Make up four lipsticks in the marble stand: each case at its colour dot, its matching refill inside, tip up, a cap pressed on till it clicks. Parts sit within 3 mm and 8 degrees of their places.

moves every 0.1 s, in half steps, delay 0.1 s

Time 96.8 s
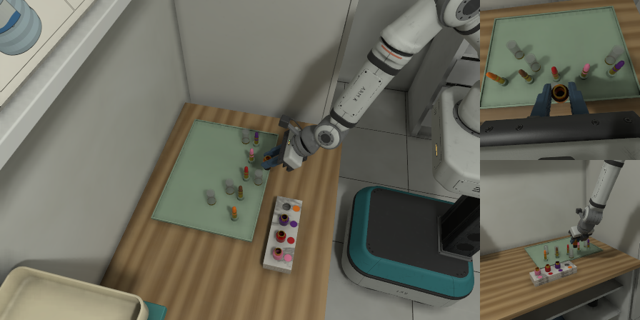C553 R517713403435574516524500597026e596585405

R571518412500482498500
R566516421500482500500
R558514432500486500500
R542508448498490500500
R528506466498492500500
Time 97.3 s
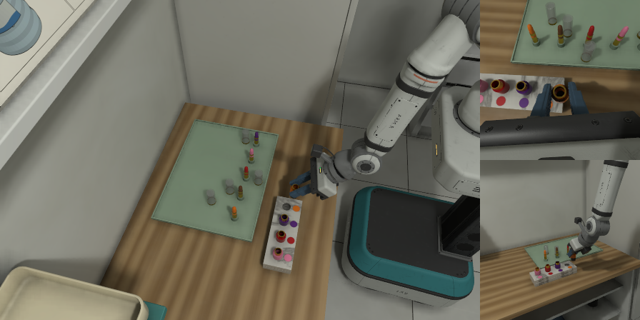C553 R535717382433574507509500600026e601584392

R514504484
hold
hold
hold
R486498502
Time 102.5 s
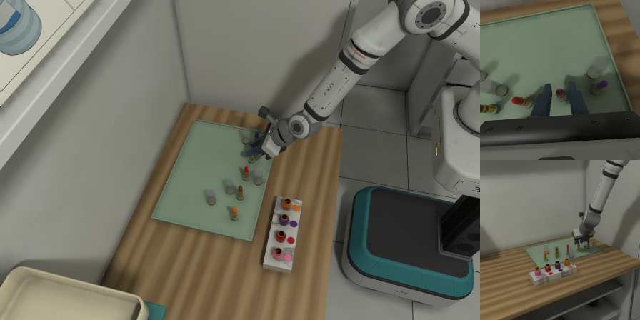C553 R505723424440577523536500593026e586595416

R500514500
R502504500
hold
R500500500500500500474
hold
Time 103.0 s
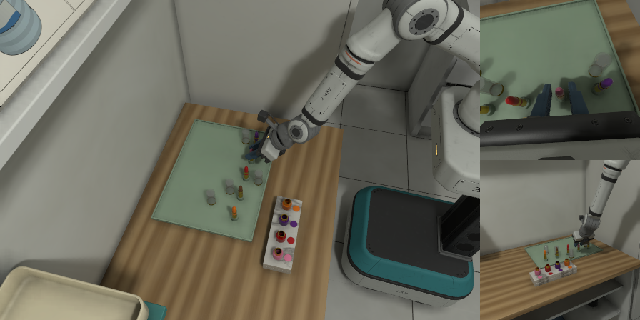C553 R505726424440577523536500593026e584599416

hold
hold
hold
hold
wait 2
R502478500
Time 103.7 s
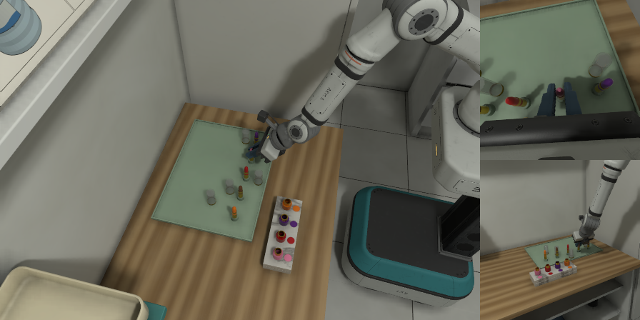C553 R505726424440577523536500593013e584599416

R502454498
R506428483
R513418462
R521434433500494500500
R528460410500488500500
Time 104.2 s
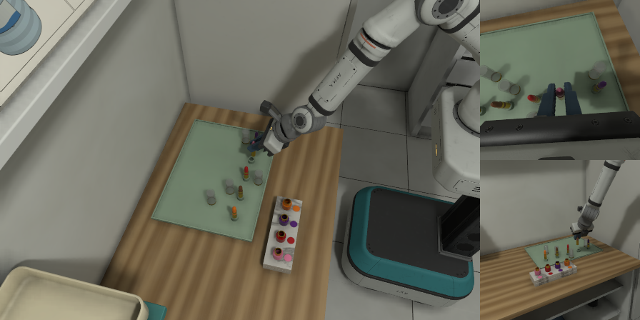C553 R506712419440577523536500593013e590589414

R533484395500486498500
R532492391500488500500
R534496391500488500500
R534498391500488500500
R532498391500488500500
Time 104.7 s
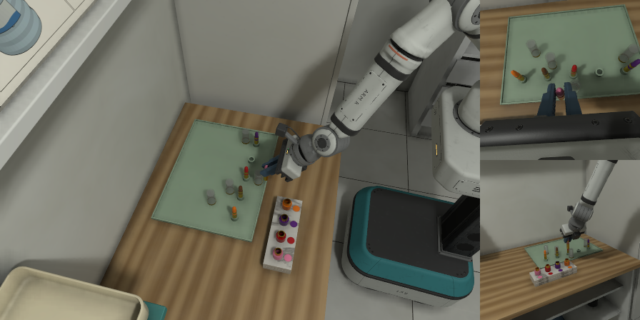C553 R514708392438577516525500597013e598584401

R532498391498488500500
R534496391498488500500
R534496393500488500500
R534496393500488500500
R533498395500488500500
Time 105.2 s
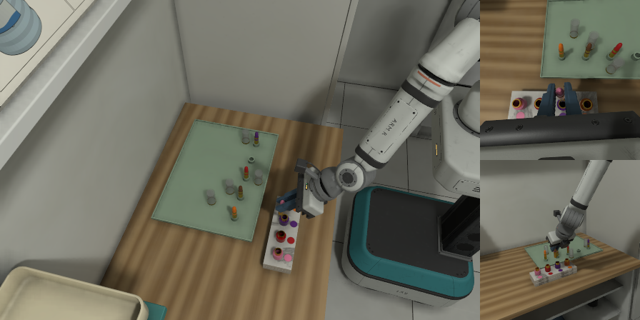C553 R522707366436577510516500599013e604584387

R530498405500488500500
R526498420500490498500
R518496439498494498500
R511498460498496500500
R505500479
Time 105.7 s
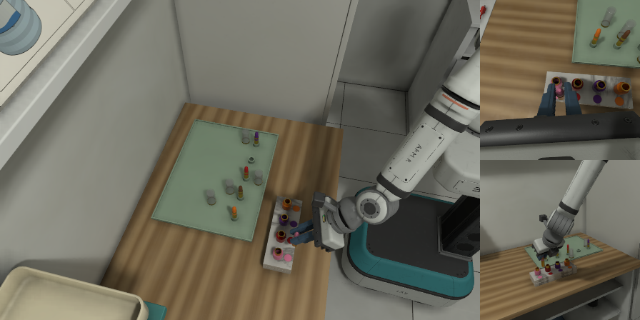C553 R529707343436577504507500600013e609586376

hold
hold
hold
R486500502
R472500502
R460504503
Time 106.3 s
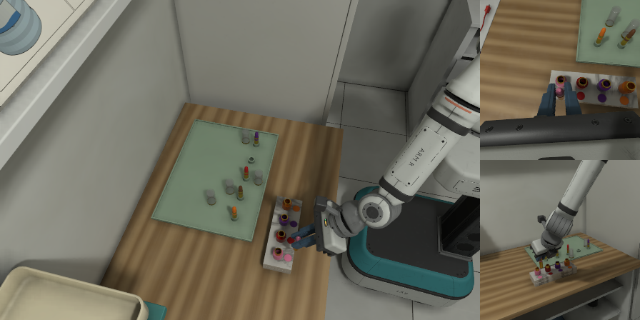C553 R529707341436577504506500600013e610587375

R458506503
R464506503
R476510501
R488514502
R496518501
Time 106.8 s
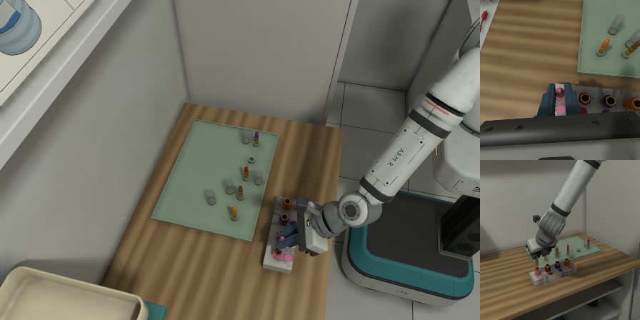C553 R520709342436577504506500600013e605591376

R500522500
R500520500
R500512500
hold
hold
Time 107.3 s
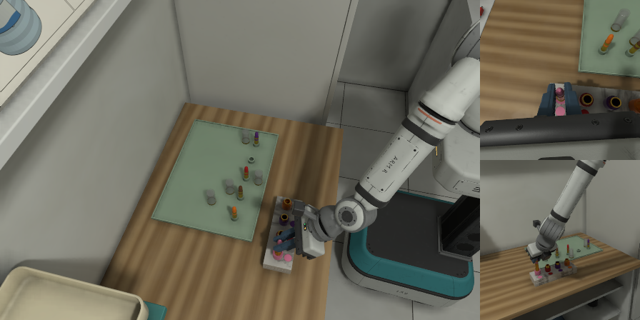C553 R519713342436577504506500600013e603594375

hold
R500512500
R500524500
R500528498
R500522498
R502514500
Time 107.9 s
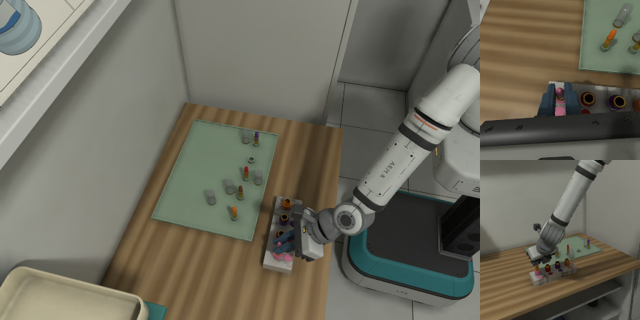C553 R519717342436577504506500600013e602597374

R500510500
R500504500
hold
hold
R500502500500500500510
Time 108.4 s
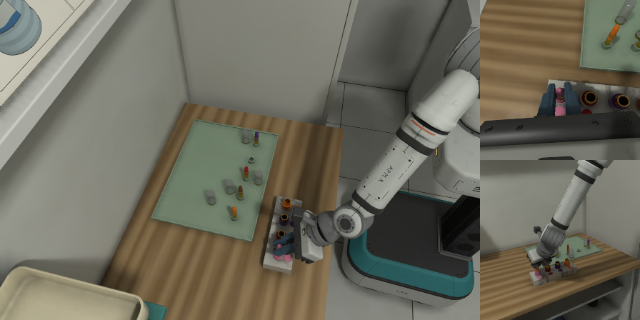C553 R519720342436577504506500600013e601599373

R500502500500500500509
hold
hold
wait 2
R500480500
R500458502
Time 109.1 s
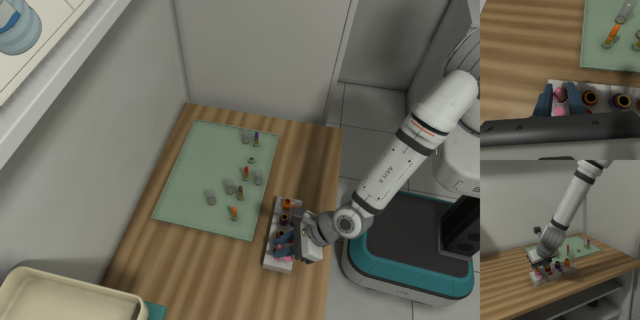C553 R519720342436577504506500600022e601599373

R499430508
R497418523500500500504
R488430550500506500500
R480458579500510500500
R475492598502514498500
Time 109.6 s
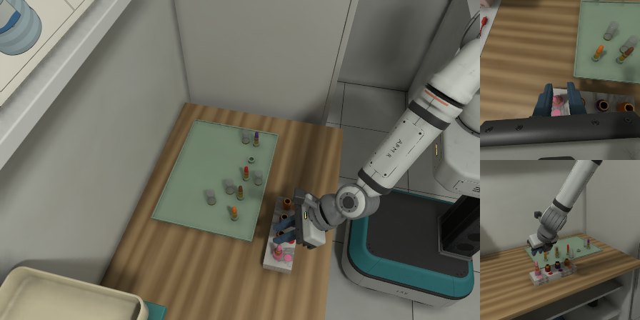C553 R518704346436576504507500600025e605588380

R473514602500514498500
R473524602500514500500
R473526602500514502500
R475526602502514502500
R475526602500512500500
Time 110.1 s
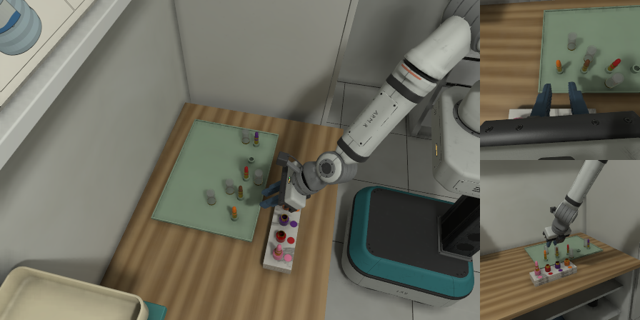C553 R512706372437577512519500598026e600587391

R475526600500512500500
R475524598500512500500
R479522585502512500500
R483518573500510500500
R487512554500506500500
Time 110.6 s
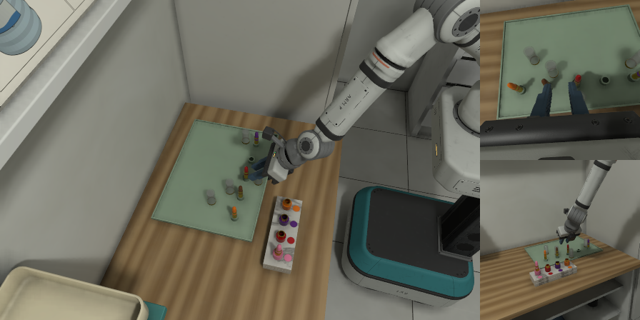C553 R505713398439577519530500595026e592590402

R491506538500504500500
R496504517
R499502504
R500500500
hold
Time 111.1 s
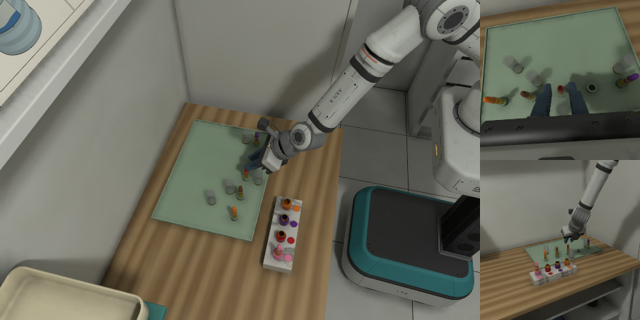C553 R503715406440577521533500594026e590592406

R500500500
R492512501
R486526504
R485540506500502500500
R486544504
R492538503
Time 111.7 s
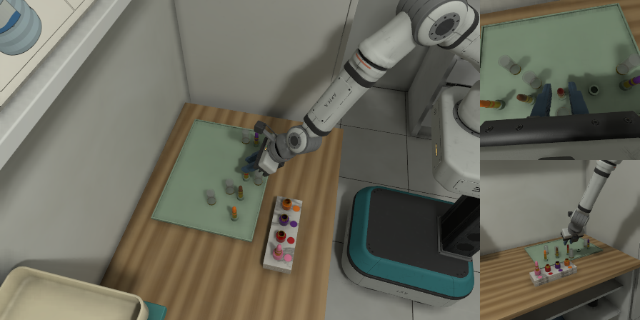C553 R501720407440577521533500594026e587596406

R496530501
hold
R500504500
hold
R502500500500500500474
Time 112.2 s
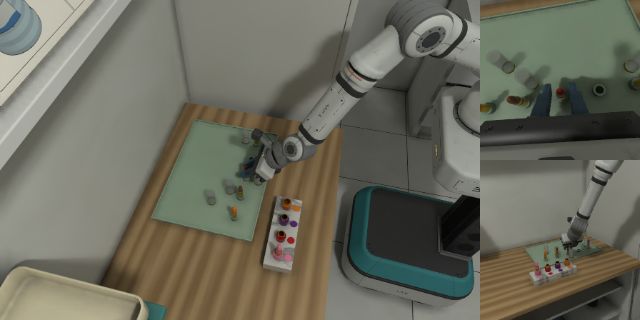C553 R500726407440577522534500594026e584601406

hold
R500500500
hold
hold
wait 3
R500476500
